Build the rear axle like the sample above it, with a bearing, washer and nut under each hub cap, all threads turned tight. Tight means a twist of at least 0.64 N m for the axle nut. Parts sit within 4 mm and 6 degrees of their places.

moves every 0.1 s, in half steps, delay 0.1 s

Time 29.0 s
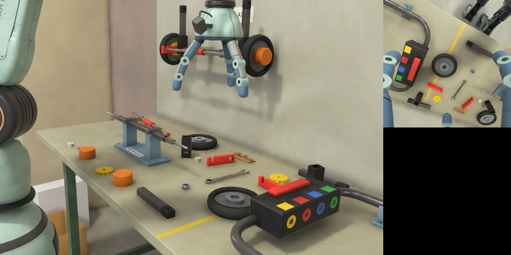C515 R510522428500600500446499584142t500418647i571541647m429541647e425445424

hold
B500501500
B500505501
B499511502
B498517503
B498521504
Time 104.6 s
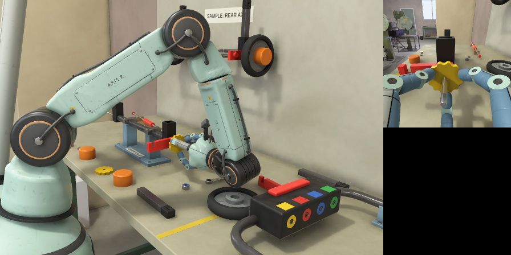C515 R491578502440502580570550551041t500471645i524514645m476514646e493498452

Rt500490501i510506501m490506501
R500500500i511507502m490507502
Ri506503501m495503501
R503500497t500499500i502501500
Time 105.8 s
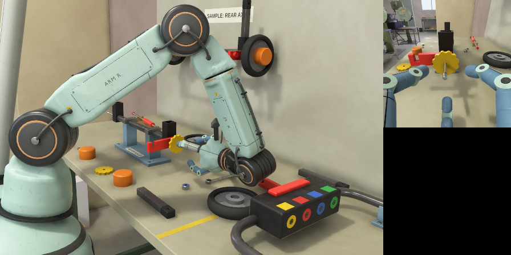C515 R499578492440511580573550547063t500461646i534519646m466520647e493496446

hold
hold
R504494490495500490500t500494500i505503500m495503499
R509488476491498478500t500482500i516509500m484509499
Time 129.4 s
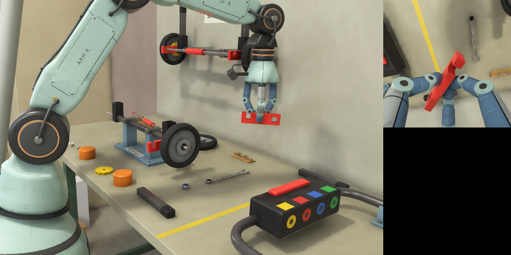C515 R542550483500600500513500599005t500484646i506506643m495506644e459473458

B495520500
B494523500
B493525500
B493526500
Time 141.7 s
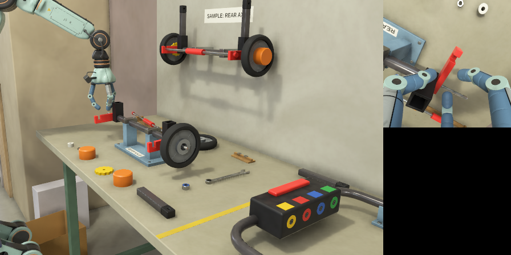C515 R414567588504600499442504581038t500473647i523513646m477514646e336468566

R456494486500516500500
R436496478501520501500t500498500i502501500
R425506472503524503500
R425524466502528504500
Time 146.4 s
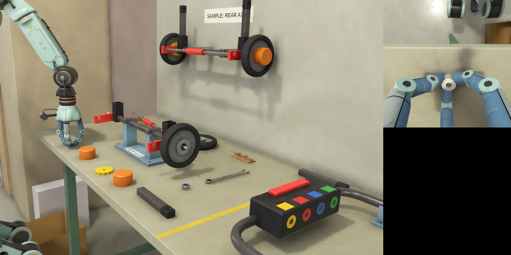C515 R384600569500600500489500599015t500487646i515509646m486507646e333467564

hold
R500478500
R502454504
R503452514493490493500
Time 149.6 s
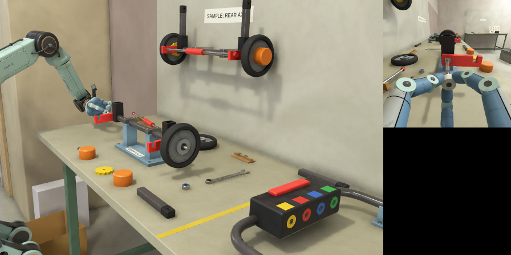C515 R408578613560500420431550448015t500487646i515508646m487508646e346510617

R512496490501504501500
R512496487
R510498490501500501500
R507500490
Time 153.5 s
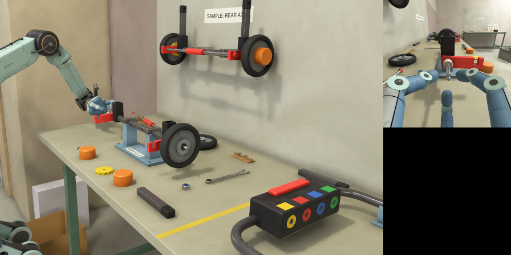C515 R410578611558501419429550450032t500476647i521512647m479512646e347509615

R461476504524502492500t500481500i517510500m484510500
R441462508535502489500
R428454510543506486500
R424452506548510484500
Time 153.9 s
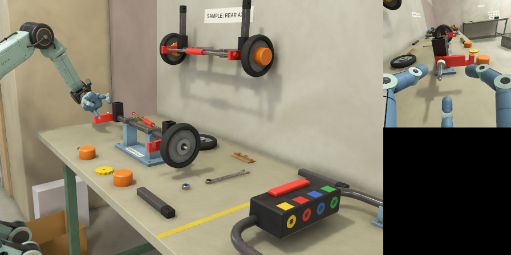C515 R402573612558511419432561460067t500458647i536521647m465521647e341499613

R429454503548510484500
R443460491548512484500
R457468479549516486500
R476476464548520487500
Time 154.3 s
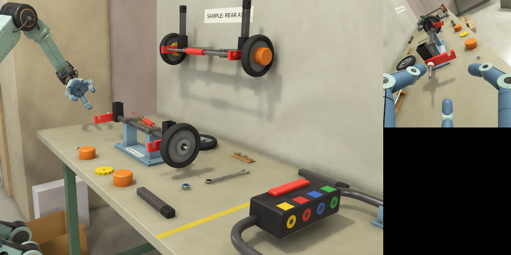C515 R387564613556533424439579490072t500456647i538522647m462522646e330482602

R491484454546520486500
R511494439545522487500
R524500427545524490500
R532504418544524491500
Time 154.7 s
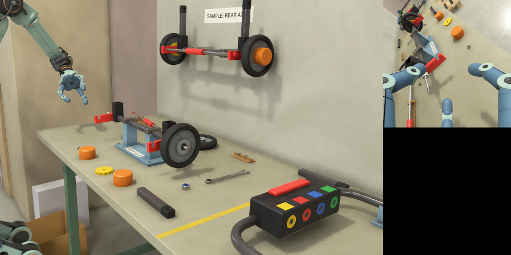C515 R384561602549554431450582528072t500456647i538522647m462522646e325471586

R537508414544526491500
R539508414542528493500
R541508412541530494500
R541508412538532494500
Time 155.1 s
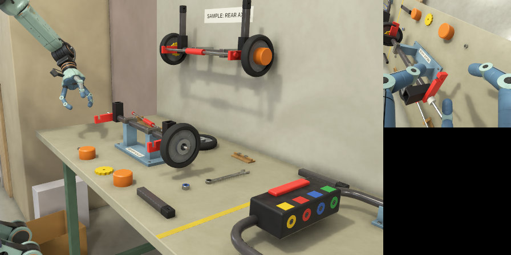C515 R392563584541572443464569562072t500456647i538522647m462522646e321464569

R539508414537534496500
R541510412537534499500
R541510412535534500500
R539508411535538500500
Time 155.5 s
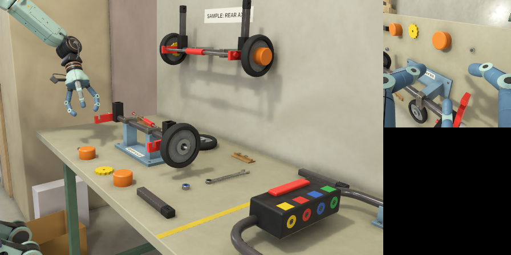C515 R400566565530586458485548586072t500456647i538522647m462522646e318462562

R541508409534540502500
R539510411531538505500
R542512411530540506500
R541512412529542507500
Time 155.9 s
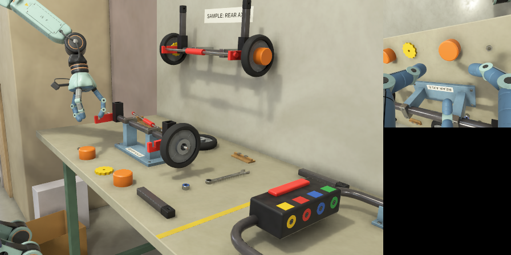C515 R410569544516596477515521597072t500456647i538522647m462522646e328464559

R538514412527542509500
R539518414527542512500
R541524418523538513500
R542536422516526509500
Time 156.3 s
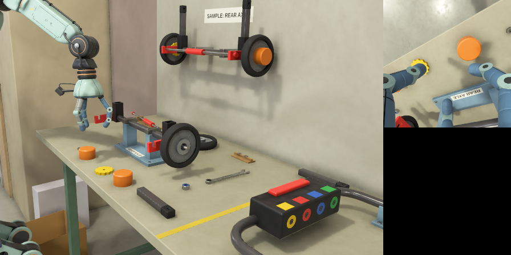C515 R418571528505600493541504591072t500456647i538522647m462522646e340469553

R543548428507512504500
R542560435
R539564443
R527556462
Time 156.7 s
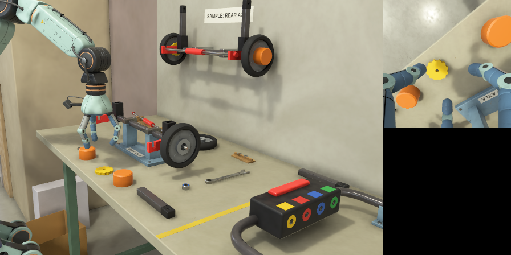C515 R427582512499600501552500585072t500456647i538522647m462522646e356480541

R516544480
R507524493
R501508499
hold
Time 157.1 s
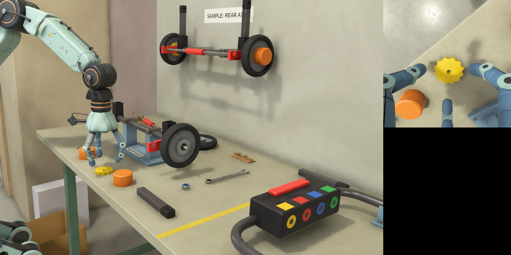C515 R431591506500600500552500585072t500456647i538522647m462522646e362486537

hold
R499518504
R499538507500502500500
R500538506
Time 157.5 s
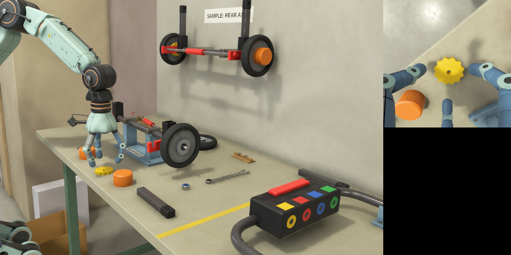C515 R431593506500600500552500585072t500456647i538522647m462522646e363486537

R500530503
R500516500
R500504500
hold
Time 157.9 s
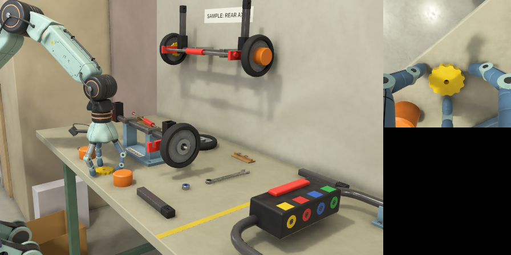C515 R431599507500600500553500585072t500456647i538522647m462522646e365489537

Rt500505500i496497500m504497500
hold
Rt500506500i496497500
Rt500506500i495498500m504498500
Rt500506500i495498500m504498500
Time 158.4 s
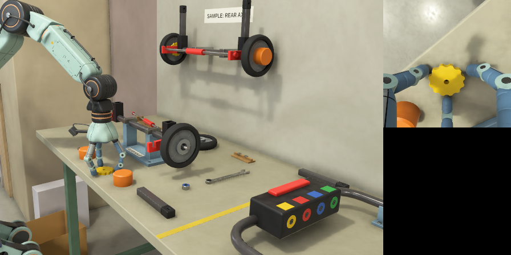C515 R431599507500600500553500585064t500461647i535520647m466520646e365489537

Rt500506500i495498500m504498500
Rt500506500i495497500m504498500
Rt500503500i496497500m504497500
Rt500505498i495497498m505497498
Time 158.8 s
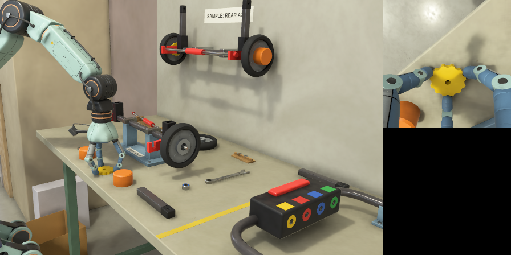C515 R431599507500600500553500585053t500468647i530518647m469518647e365489537

Rt500512496i486492495m514491495
Rt500519493i478487490m522487491
Rt500519492i477486489m523486490
Rt500516494i480488492m520488492
Rt500512496i484491494m515491494
Ri483490494m516491494
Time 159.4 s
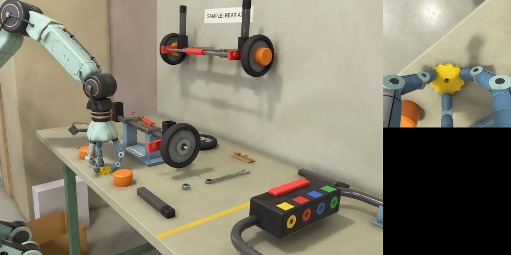C515 R431598507500600500553500585041t500473645i525515645m474515645e365488537

Rt500514495i482490493m517490493
Ri482489492m518490492
Rt500516494i481489491m519489491
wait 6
R500506500
hold
R500504500
hold
R500502500
hold
R500500500
hold
hold
R500480500
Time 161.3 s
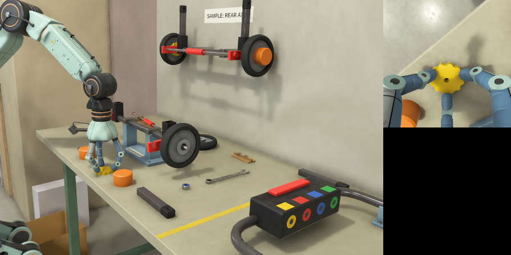C515 R431598507500600500553500585041t500473646i525515645m474515645e365488537

R500462503499498499500
R495456514497494497500
R488458530491486495500
R481462556484474491500
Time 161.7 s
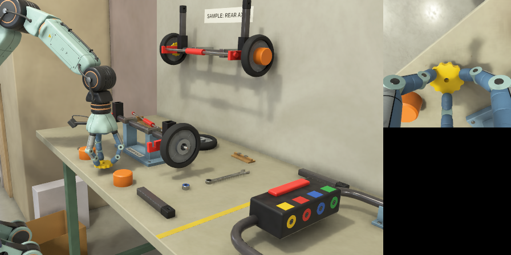C515 R431592508501600499551500586041t500473646i525515645m474515645e361485539

R473462579477464490500
R468462590473460488500
R466462592471458490500
R466462592469458493500
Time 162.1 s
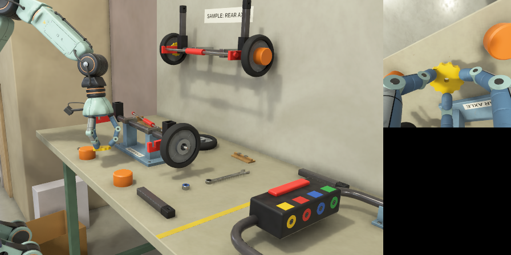C515 R425583523511598484529512595041t500473646i525515645m474515645e348474551

R468464590469460495500
R468462593467460497500
R467462592466460498500
R468464590466462498500
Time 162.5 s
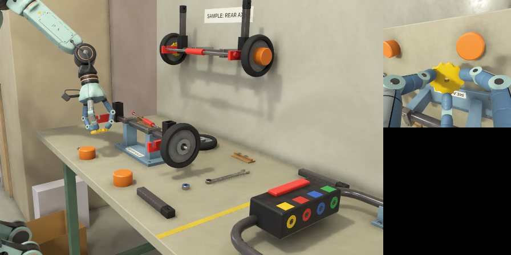C515 R418575543524591466499535594041t500473646i525515645m474515645e333466561

R469464592462464500500
R469466589462466503500
R469466592461466504500
R468464590459468506500
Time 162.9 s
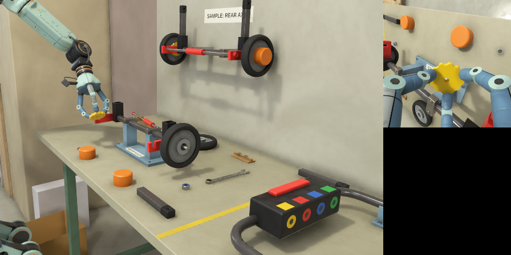C515 R411566563536579450475559576041t500473646i525515645m474515645e325464566

R469464589461470507500
R468466590458472510500
R468466590455474510500
R469468589455476510500
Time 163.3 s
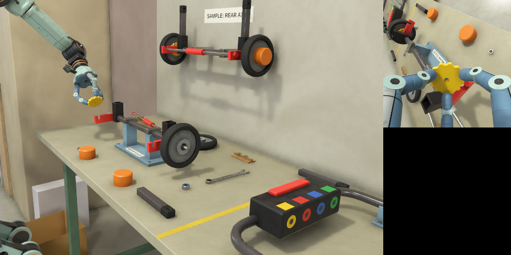C515 R404557582546563437456577546041t500473646i525515645m474515645e326466573

R469470589454478512500
R475480580452480513500
R483496571451482514500
R495518558452486516500
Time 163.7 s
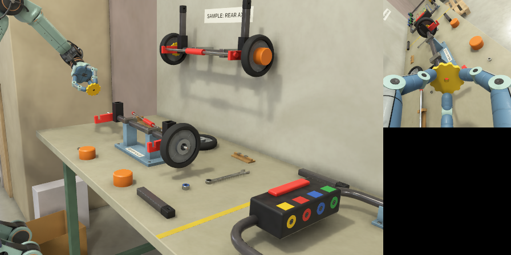C515 R398550603554541426444582504041t500473646i525515645m474515645e330475590

R507540548451486517500
R521562533450488516500
R530580520450492516500
R536588511452494516500
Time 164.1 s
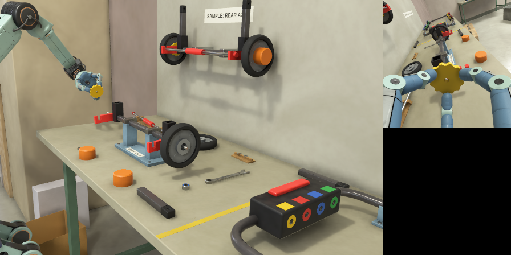C515 R399557612558521421436572473041t500473646i525515645m474515645e335486603

R534588507457494514500
R527574500468496511500
R518554495480498506500
R510528495
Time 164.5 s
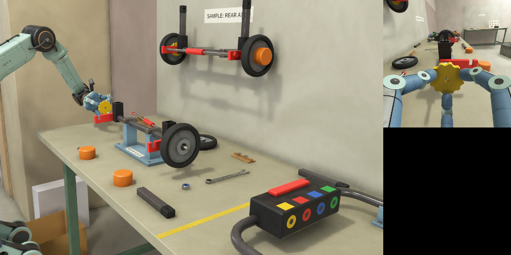C515 R406575614559502419431552451041t500473646i525515645m474515645e344506616

hold
hold
hold
R503498494501500501500
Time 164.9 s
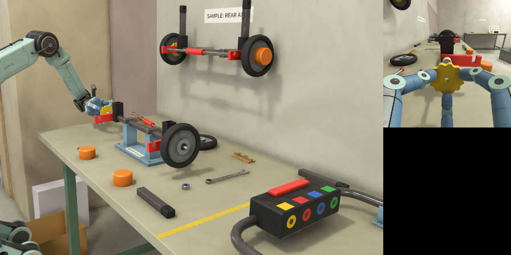C515 R408578613559500419430550449041t500473646i525515645m474515645e345510617

R507498487503498503500
R509498487
R508500488
hold
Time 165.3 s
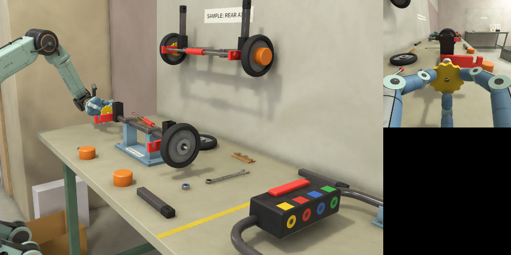C515 R409578611560501420430550449041t500473646i525515645m474515645e346508615

R501500499
hold
hold
R509500487
R519500474
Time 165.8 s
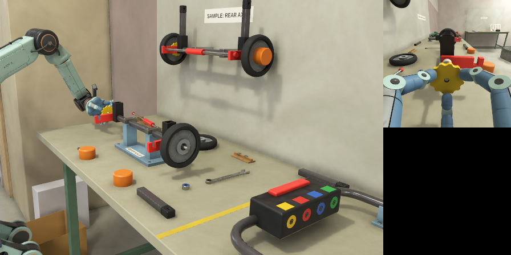C515 R409578610560501420430550449041t500473646i525515645m474515645e346508615

R523500467
R524498468
R520500472
R516500477
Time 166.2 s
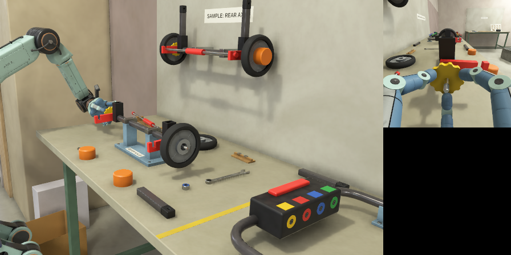C515 R414578604560502420430550449041t500473646i525515645m474515645e349506612

R514500483
R509500487
hold
hold
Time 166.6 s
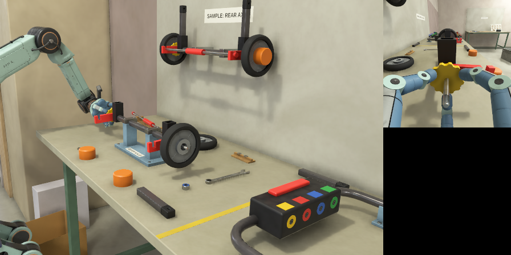C515 R417578600560501420430550449041t500473646i525515645m474515645e351506610

R501500499t500513494i483490492m518490492
R500500500t500503498i493495497m508496497
Rt500492501i505502501m496502501
Rt500488501i509505501m492505501
Rt500486502i511506502m490506502
Rt500491501i508505501m493504501
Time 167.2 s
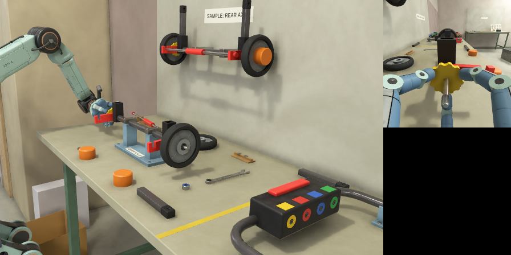C515 R417578600560501420430550449048t500468646i527515646m472516646e351506610

Rt500498500i503502500m498502500
R497500503
R489500515i499500500
R481500526
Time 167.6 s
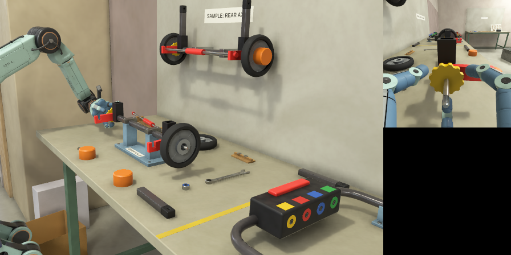C515 R417578600560501420430550449063t500460647i534520646m466520646e351506610

R474500533
R473500535
R476500532
R481500526
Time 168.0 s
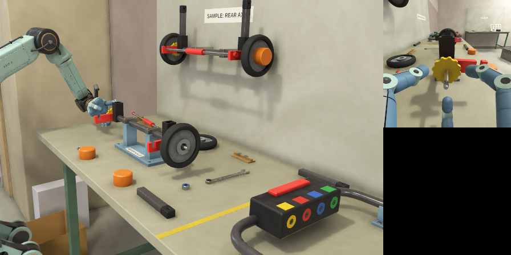C515 R412578607560502420430550449062t500461647i534520647m467520646e348507613

R491500516
hold
R500500500
hold
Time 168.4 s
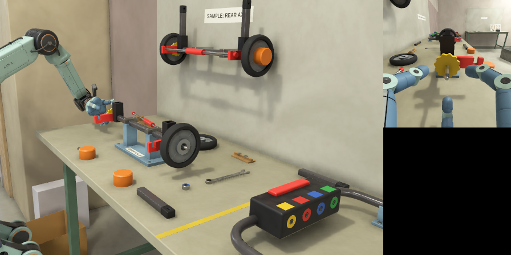C515 R409578611560501420430550449062t500461647i534520647m467520646e346508615

R499500501501500499500t500506500i495497500m505497500
R500500506508500491500t500512500i490494500m510494500
R500500511518498484500t500512500i490494500m510494500
R501500517529498478500t500512500i490494500m510494500
R501500520537498472500t500512500i489494500m510494500
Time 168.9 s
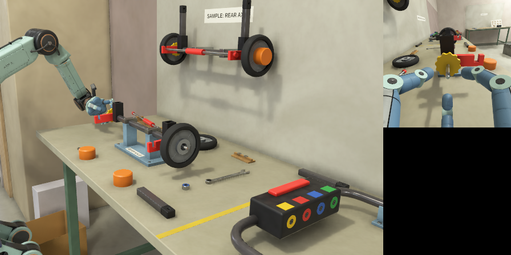C515 R409578612561503420434558452044t500471647i526515647m474516646e346507615

R501500520543498469500t500511500i489494500m510494500
R504502520541500470500t500503499i496498499m503498499
R505502518541502470500t500508496i489493494m511494495
R508502518543502469500t500502499i497498499m502498499
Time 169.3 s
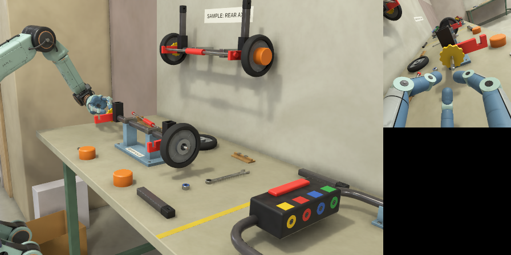C515 R410578617563513423450582473020t500483647i516509647m484510646e344505615

R512502517544504470500t500509497i490494496m510494496
R515502514543506472500t500512495i486492492m514492492
R517502511544506470500t500498502i503501502m499501502
R519504509543506472500t500499501i499499500m501500500
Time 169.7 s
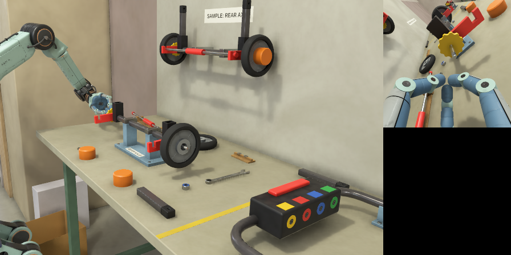C515 R412579621565524428474596508000t500492643i506503642m493504642e343502613

R520504508544508473500t500493503i507504504m493504504
R520504508543510474500t500497502m496502503
R520504508543512474500t500497502i505503503
R520504508543512474500
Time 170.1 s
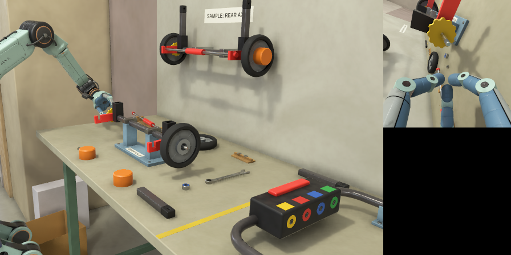C515 R416580622566532432493593537010t500486646i511506645m489506645e344500611

R520502508544512476500
R522502509544514476500
R520502508544516476500
R520504508544516476500
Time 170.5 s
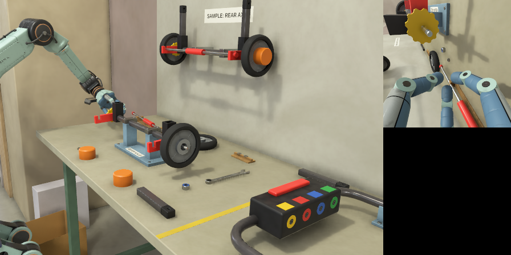C515 R421581624566541437515575565014t500485647i513507647m487507647e345498609

R520504505545518479500
R521502503543518480500
R521502503543520480500
R521502503543520480500
